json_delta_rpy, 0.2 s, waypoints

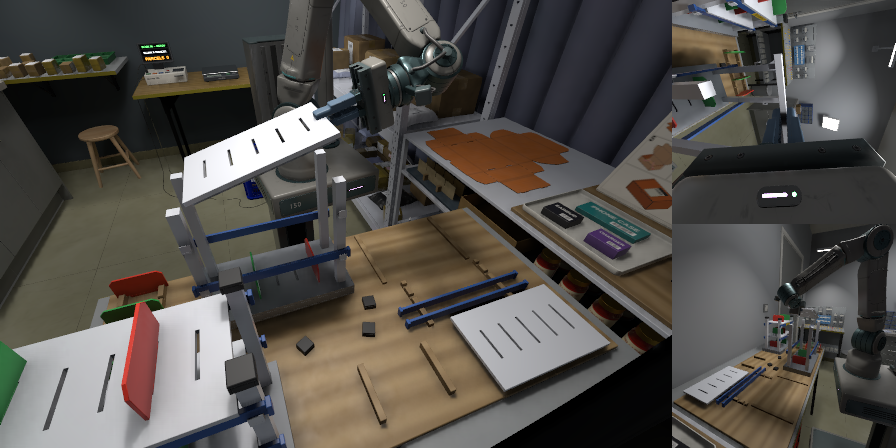R 401 -69 1229, -10 -96 -26, -3 -26 97, 8. Base. Camera 881 -272 1420, -70 33 -63, 44 90 -1

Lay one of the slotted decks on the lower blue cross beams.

{"arm": {"position": {"x": -13.4, "y": -4.6, "z": -50.0}, "rotation": {"roll": -0.5, "pitch": 0.2, "yaw": -0.2}, "grip": 0.00}}
